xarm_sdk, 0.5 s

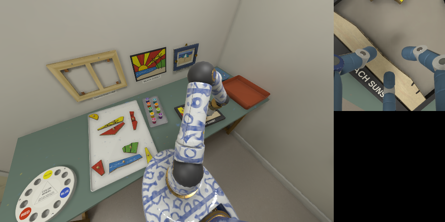R 354 -381 94, 36 4 -93, 33 -94 8, 40, tips 0 -28 147, 24 14 147, -24 14 147. Base. Head -29 51. Camera 7 114 801, 55 -31 -78, -48 -87 0
arm.set_servo_cartesian([354.0, -381.2, 93.6, 174.8, -20.3, 20.9])
arm.set_gripper_position(237)
arm.move_thumb(0.0, -28.0, 146.7)
arm.move_index(23.9, 13.9, 146.6)
arm.move_middle(-24.1, 13.7, 146.8)
base.move(0.0, 0.0, 0.0)
head.move(-29.0, 50.9)

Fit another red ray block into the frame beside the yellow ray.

arm.set_servo_cartesian([404.1, -268.1, 94.6, 175.7, -27.4, 21.5])
arm.set_gripper_position(240)
arm.move_thumb(0.0, -28.6, 146.7)
arm.move_index(24.7, 13.5, 146.5)
arm.move_middle(-24.3, 14.0, 146.9)
base.move(0.1, -0.1, 0.0)
